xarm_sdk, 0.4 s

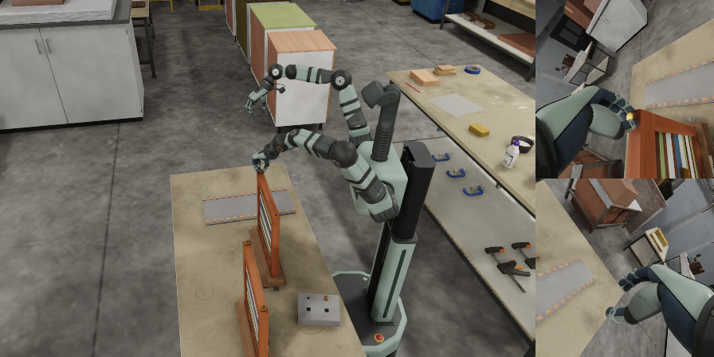R 545 -372 476, 0 0 -100, 94 35 0, 41, tips 12 12 104, 20 66 105, 5 66 105, -8 34 55. L 523 -35 384, 5 4 -100, -79 61 -2, 8, tips 13 -29 103, 20 -51 105, 3 -49 105, -9 -36 47. Base. Camera 517 1383 1422, -1 -79 -61, -100 0 2
right.set_servo_cartesian([545.5, -372.5, 476.1, -180.0, 0.0, 110.5])
right.set_gripper_position(434)
right.move_thumb(12.1, 12.3, 104.3)
right.move_index(19.7, 65.9, 105.1)
right.move_middle(5.4, 66.1, 105.2)
right.move_ring(-8.2, 33.6, 55.4)
left.set_servo_cartesian([522.8, -34.6, 383.8, -179.1, 3.3, -127.8])
left.set_gripper_position(84)
left.move_thumb(12.8, -29.0, 103.5)
left.move_index(19.8, -50.8, 105.1)
left.move_middle(3.5, -48.5, 105.1)
left.move_ring(-9.0, -36.3, 47.1)
base.move(0.0, 0.0, 0.0)

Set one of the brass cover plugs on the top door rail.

right.set_servo_cartesian([545.4, -372.6, 476.4, -179.9, 0.1, 110.5])
right.set_gripper_position(431)
right.move_thumb(12.3, 11.9, 104.2)
right.move_index(19.8, 65.7, 105.1)
right.move_middle(5.5, 66.5, 105.2)
right.move_ring(-8.2, 33.6, 54.8)
left.set_servo_cartesian([522.1, -35.8, 384.1, -179.1, 3.3, -127.9])
left.set_gripper_position(100)
left.move_thumb(10.9, -27.7, 103.5)
left.move_index(18.2, -50.9, 105.2)
left.move_middle(0.4, -48.8, 104.3)
left.move_ring(-9.0, -35.9, 47.0)
base.move(0.1, 0.1, 0.0)
